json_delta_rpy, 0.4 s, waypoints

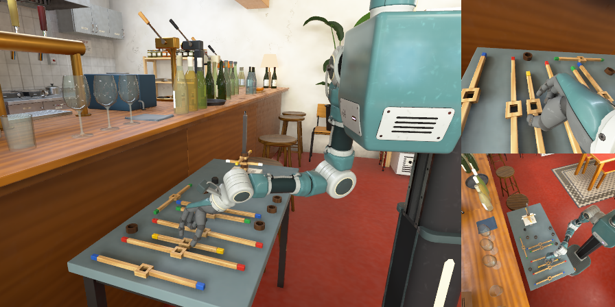R 479 -103 756, 29 30 -91, 76 -65 2, 29, tips 15 16 125, 15 77 125, 6 44 74, -10 40 66, -21 39 60. Base. Camera 264 592 1215, 13 -95 -28, -99 -13 1

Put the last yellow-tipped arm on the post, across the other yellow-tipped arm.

{"arm": {"position": {"x": 0.6, "y": 0.5, "z": -11.2}, "rotation": {"roll": 0.0, "pitch": -0.1, "yaw": 0.0}, "grip": 0.09, "thumb": {"thumb_x": -0.2, "thumb_y": 4.6, "thumb_z": -0.4}, "index": {"index_x": 0.0, "index_y": -7.5, "index_z": 0.0}, "middle": {"middle_x": -0.7, "middle_y": 0.0, "middle_z": 0.0}, "ring": {"ring_x": 0.0, "ring_y": 0.0, "ring_z": -0.6}, "little": {"little_x": 0.8, "little_y": 0.1, "little_z": 0.1}}, "base": {"forward": -0.1, "left": 0.0, "turn_left": 0.0}}
